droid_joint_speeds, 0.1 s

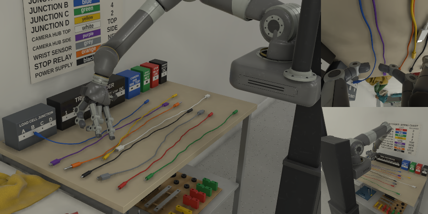R joints 9 73 43 86 -46 30 -135, 638 322 57, 4 42 -91, -97 23 6, 20, tips 0 -23 158, 30 124 157, 0 20 160, -30 125 157. Torso joints 944. Base. Camera -387 1323 761, 52 -76 -40, -82 -58 3

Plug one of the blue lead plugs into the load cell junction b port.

[0.01, 0.01, 0.00, 0.00, 0.01, 0.00, -0.02, 0.87, 0.000, 0.000, 0.000, 0.000, 0.000, 0.000, 0.000, 0.000, 0.000, 0.000, 0.000, 0.000, -0.001, 0.000, 0.000, 0.00]
